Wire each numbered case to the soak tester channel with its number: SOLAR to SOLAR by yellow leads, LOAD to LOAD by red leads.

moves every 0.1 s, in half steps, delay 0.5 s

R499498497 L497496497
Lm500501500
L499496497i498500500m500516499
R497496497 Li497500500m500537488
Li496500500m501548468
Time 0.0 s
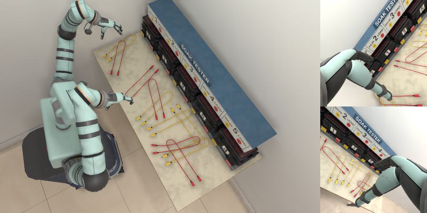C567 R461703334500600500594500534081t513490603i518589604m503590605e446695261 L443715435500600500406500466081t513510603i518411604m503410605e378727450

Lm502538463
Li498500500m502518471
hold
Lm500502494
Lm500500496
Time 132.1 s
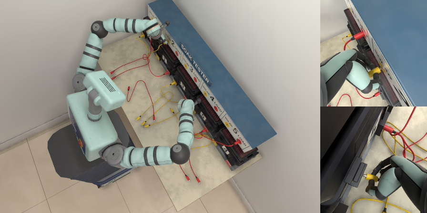C567 R553806364508579561526557422002t513528590i516547592m505538552e525734288 L514759458564573476539443428003t515473590i516454591m505462552e422725453

L503498497495490507500
L505496498493482510500
L509496500496486509500
L511496500498492504500
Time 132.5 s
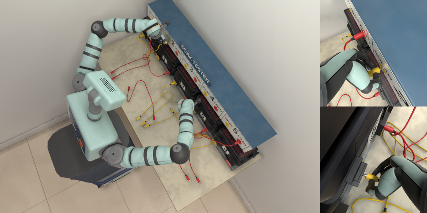C567 R553806364508579561526557422002t514528590i516546591m505538552e525734288 L515759458564573476539443428002t515473589i516454591m505462552e422725453

L510496502
L511498505
L509498504
L507496505
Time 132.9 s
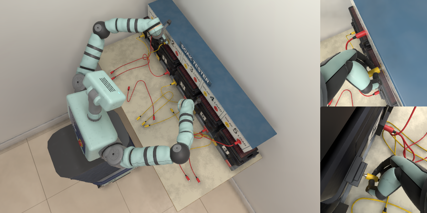C567 R553806364508579561526557422002t514528590i516546591m505538552e525734289 L515759458562576479548443434002t514472589i516454591m505462552e425724451

L507494503
L511494500
L511496496
L511498496t504479487
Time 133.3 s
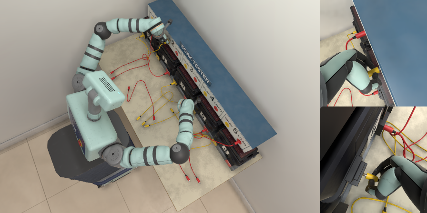C567 R552806364508579561526557422002t514528590i516546591m505538552e525734289 L516759458562576480550443435001t514472589i516454591m505462552e428724450

L510500498
R503500499500500500500 L509502500
L506500501
L504496502
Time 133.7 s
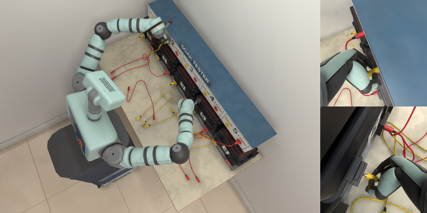C567 R552806364508579561526557422002t514528590i516547591m505538552e525734289 L516759459562576480550443435001t513472589i516453591m505462552e428724450

L506496501
L507496499
L508496497
hold
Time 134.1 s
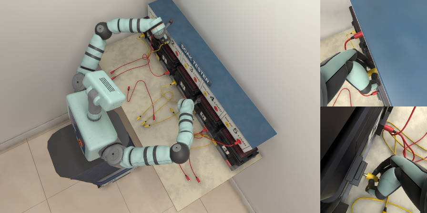C567 R552806364509579561526557422002t514528590i516547591m505538552e525734289 L517759459562576480550442435001t511471589i516453591m505462552e428725450

hold
R506498502501496498500
R508496506502494496500
R512496507
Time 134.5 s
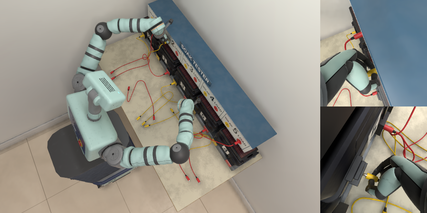C567 R552806364509579561527557422002t514528590i516547591m505538552e525734289 L517759459562576480550442435001t511471589i516453591m505462552e429725450

R513496510
R516496509 Lt507480487
R517496507
R515496505t504523485
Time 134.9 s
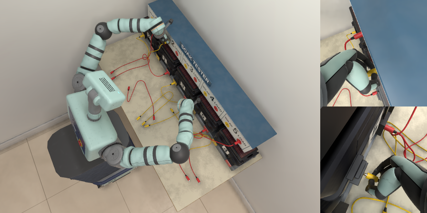C567 R553806364508579561528557423001t514529590i516547591m505538552e525734289 L517759459562576480550442435001t511471589i516453591m505462552e429725450

R514496504
R510496507
R506494507
R505496509
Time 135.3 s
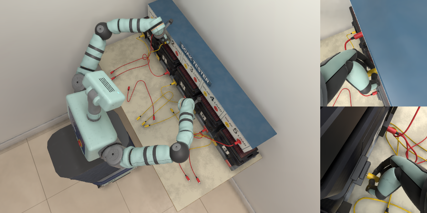C567 R554805366508579561529557423001t513529589i515547591m505538552e525734290 L517759459562576480550442435001t511471589i516453591m505462552e429725450

R505500509
R506502507
R507502505 L507496499
R508502501t506521486i506477482
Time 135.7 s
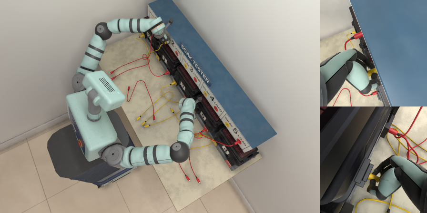C567 R555805366508579561529557423001t512530589i515548592m505538552e525734290 L517759459562576480550443435001t512471589i516453591m505462552e429725450

R512498498
R511496500
R509496504
hold
